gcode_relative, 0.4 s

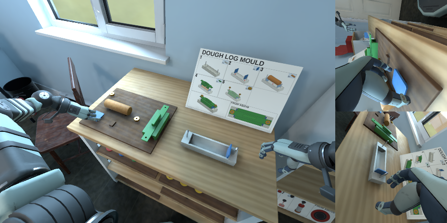R 439 -175 958, 0 0 -100, 53 85 1, 44, tips 12 11 104, 20 67 105, 5 67 105, -9 34 56. L 408 559 855, 57 0 -82, 0 100 0, 44, tips 13 0 104, 13 -77 105, 5 -36 62, -9 -34 55. Base. Head 24 47. Camera 126 35 1400, 62 28 -73, 41 -91 0

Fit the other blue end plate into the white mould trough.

T2 G91 G1 X0.6 Y-0.1 Z-7.1 A0.0 B0.0 C0.0 S33.6
T2 M100 (thumb) 0.1 -4.3 0.6
T2 M100 (index) 0.0 4.3 0.6
T2 M100 (ring) 1.0 0.0 -0.1
